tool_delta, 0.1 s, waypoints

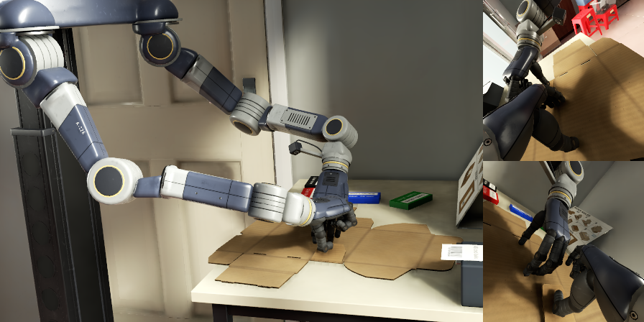R 178 467 1319, 40 87 29, 70 -49 51, 35, tips 15 13 112, 16 82 112, 6 44 74, -10 40 66, -22 39 59. L 147 482 1406, -9 100 2, 29 1 96, 74, tips 15 -1 124, 21 -91 126, 4 -89 123, -12 -93 122, -27 -92 108. Base. Camera 498, -2 21 98, 100 7 0

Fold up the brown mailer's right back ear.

R500499505500500500501t500500500m500500500r500500501l500500500 L501501510499501500499t500496501i500500500m500497502r500500500l500499500 B500500500
